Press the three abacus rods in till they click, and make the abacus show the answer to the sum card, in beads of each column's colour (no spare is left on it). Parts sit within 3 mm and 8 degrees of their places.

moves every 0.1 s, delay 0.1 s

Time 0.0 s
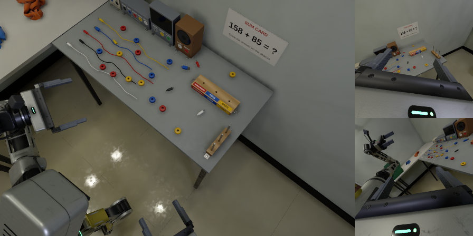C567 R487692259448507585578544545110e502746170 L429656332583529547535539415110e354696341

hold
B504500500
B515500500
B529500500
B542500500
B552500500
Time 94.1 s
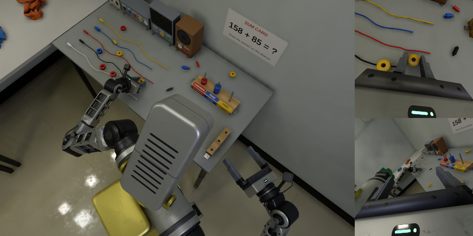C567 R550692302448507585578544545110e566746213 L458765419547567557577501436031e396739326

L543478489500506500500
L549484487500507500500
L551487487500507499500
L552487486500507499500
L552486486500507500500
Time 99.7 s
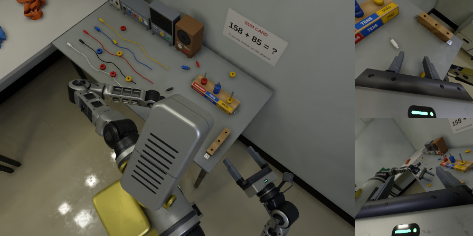C567 R550692302447507585578544545110e566746213 L512761359572567483476500403050e401714367

L465504481500513500500e473523451
L470503484500512500500e481521457
L480502489500508500500e491515470
L491502494500504500500e497509485
Le500503496
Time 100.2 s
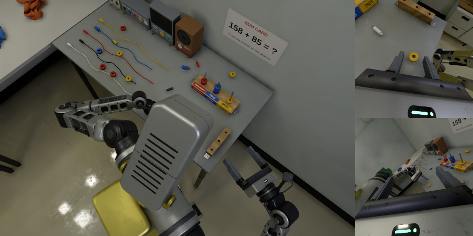C567 R550692302447507585578544545110e566746213 L499762352569567471461501408050e392723348

hold
L500500500
L500501500
L502504499
L505509498
L509514496
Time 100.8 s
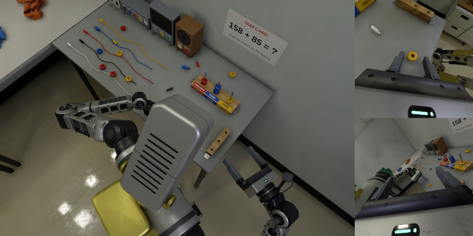C567 R550692302448507585578544545110e566746213 L500764352568567471460500408050e393723349

L510517496
L508514497500500501500
L506509498
L503504499
hold
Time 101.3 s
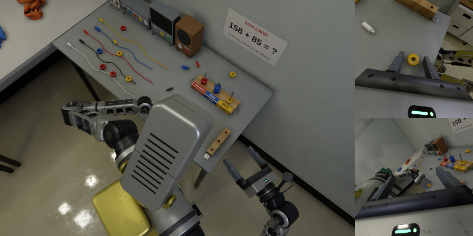C567 R550692302448507585578544545110e566746213 L504770350568568471460500408050e396726353

hold
L500500499500500500460
L500501500500500500460
L500500500500500500464
hold
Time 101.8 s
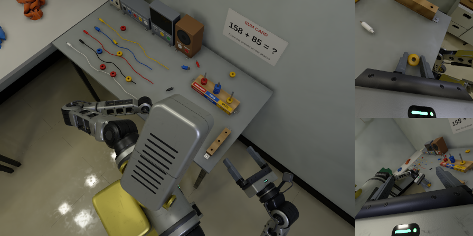C567 R550692302448507585578544545110e566746213 L504770350568568471460500408031e396726353

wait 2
L501492502500498500500
L504484506500495500500
L513479514500491500500
L525477521500489499500
L534476522500487499500
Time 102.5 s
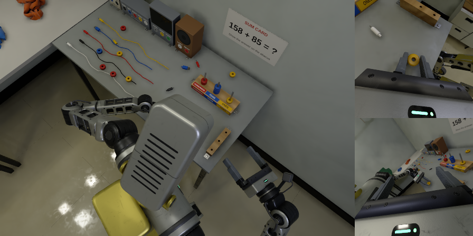C567 R550692302448507585578544545110e566746213 L508763354570567478470500405031e399727357

L539475520500486500500
L540475519500487500500e539502537
L539478520500487500500e541505531
L539479522500486499500e546516520
L541479523500486499500e551519515
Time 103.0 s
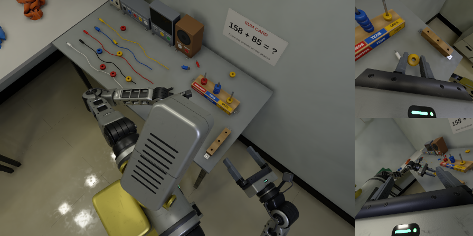C567 R550692302448507585578544545110e566746213 L529750366573568496494500400031e421732373

L542479525500487500500e555514515
L543479526500487500500
L542479526500486499500
L540480525501485499500
L537486523501486499500
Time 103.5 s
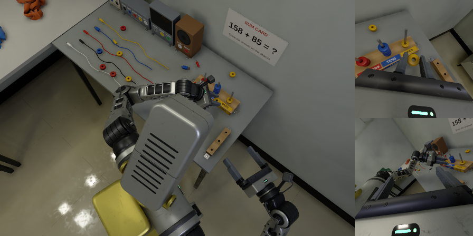C567 R550692302448507585578544545110e566746213 L552740379572568515520500402031e452737378

L535493521500489500500
L528500517500492500500
L519503512500495499500
L510504507500497499500
L504502503
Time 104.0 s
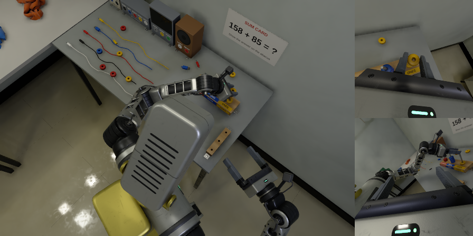C567 R550692302448507585578544545110e566746213 L567738389569567527536500407031e467737377

hold
hold
hold
L499505501
L499512501
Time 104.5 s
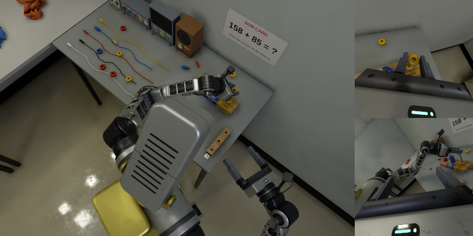C567 R550692302448507585578544545110e566746213 L567739389569567527537500407031e467737377

L499521500
L499528500
L500533500
L500534500
L500527500
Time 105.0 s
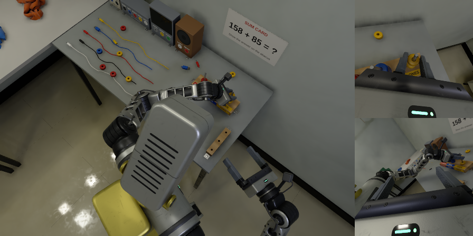C567 R550692302448507585578544545110e566746213 L567754389569567527537500407031e462742373

L500517500500500500519
hold
L499502499
hold
hold
